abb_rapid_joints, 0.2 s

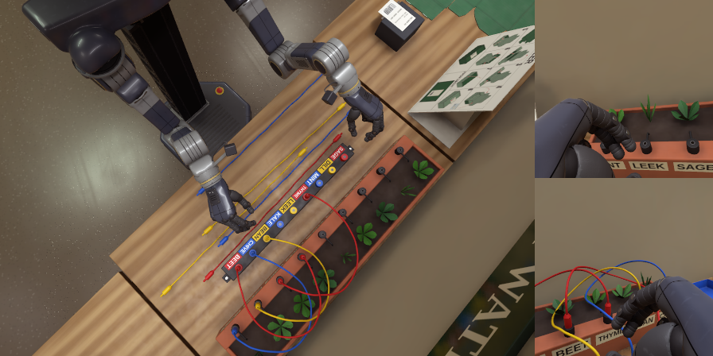R joints -5 40 7 108 -14 -80 44, 617 -225 1072, 64 26 -72, 65 -68 33, 21, tips 15 28 124, 24 65 125, 6 65 125, -10 41 66, -21 39 59. L joints 1 60 -9 83 -1 -89 39, 676 156 1081, 36 -27 -89, -87 -43 -22, 21, tips 15 -29 124, 24 -65 125, 6 -65 125, -10 -40 66, -22 -39 60. Torso joints 533. Base. Camera 690 -253 1932, -13 16 -98, 71 70 2
T_ROB_R: MoveAbsJ [-5.4,40.3,6.9,107.7,-13.9,-79.7,44.1], vmax, fine, tool0;
T_ROB_R: g_MoveTo 21.3;
T_ROB_R: Set_thumb [15.2,28.4,124.5];
T_ROB_R: Set_index [23.8,64.8,125.5];
T_ROB_R: Set_middle [6.5,64.7,125.4];
T_ROB_R: Set_ring [-9.8,40.5,66.1];
T_ROB_R: Set_little [-21.4,38.7,59.4];
T_ROB_L: MoveAbsJ [1.2,60.3,-8.9,82.8,-0.8,-88.5,38.7], vmax, fine, tool0;
T_ROB_L: g_MoveTo 21.3;
T_ROB_L: Set_thumb [14.9,-28.7,124.2];
T_ROB_L: Set_index [23.6,-64.8,125.4];
T_ROB_L: Set_middle [5.9,-65.1,125.3];
T_ROB_L: Set_ring [-10.1,-40.1,66.3];
T_ROB_L: Set_little [-21.7,-39.0,59.5];
Set_torso [533.4];
Set_base [0.0,0.0,0.0];

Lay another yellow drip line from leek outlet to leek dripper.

T_ROB_R: MoveAbsJ [-4.4,40.0,6.9,108.3,-12.4,-79.7,42.1], vmax, fine, tool0;
T_ROB_R: g_MoveTo 21.7;
T_ROB_R: Set_thumb [15.2,28.0,124.5];
T_ROB_R: Set_index [23.6,65.4,125.4];
T_ROB_R: Set_middle [6.5,64.6,125.4];
T_ROB_R: Set_ring [-9.9,40.6,65.7];
T_ROB_R: Set_little [-21.0,38.7,59.2];
T_ROB_L: MoveAbsJ [1.7,59.7,-9.0,83.9,-0.4,-88.9,37.6], vmax, fine, tool0;
T_ROB_L: Set_thumb [15.2,-28.2,124.3];
T_ROB_L: Set_index [23.6,-65.3,125.4];
T_ROB_L: Set_middle [6.5,-65.7,125.1];
T_ROB_L: Set_ring [-10.2,-40.1,65.4];
T_ROB_L: Set_little [-21.5,-38.9,59.6];
